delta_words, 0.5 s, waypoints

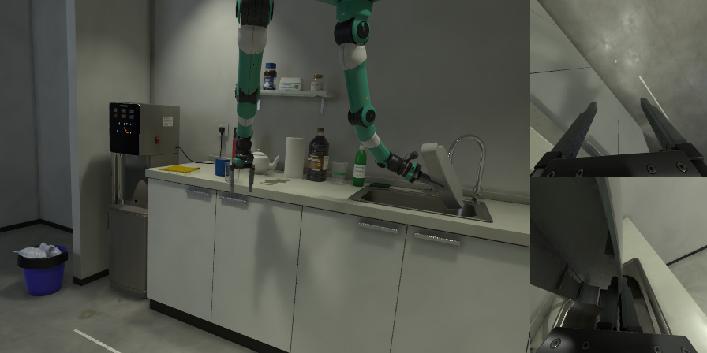R 727 230 1409, 89 36 -29, -46 60 -65, 3. L -83 320 1504, 0 100 0, -86 0 -51, 80. Base. Camera 1242, 1 17 99, 100 -6 0

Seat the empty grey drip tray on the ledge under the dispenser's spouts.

R right 2 up 2 near 1 tipnear 1 tipright 1 close 3 L right 0 B500500500
